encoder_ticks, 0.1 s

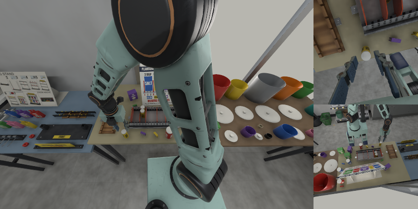R joints -39 21 14 121 -9 39 63, 282 313 914, 0 -1 -100, -6 -100 1, 48. Torso joints 346. Base. Camera -4 130 1476, 62 -4 -78, -7 -100 0
1599,2287,2207,3423,1949,2495,2759,48,346,0,0,2048

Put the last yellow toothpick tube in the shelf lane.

1600,2294,2206,3425,1949,2487,2758,48,346,0,0,2048
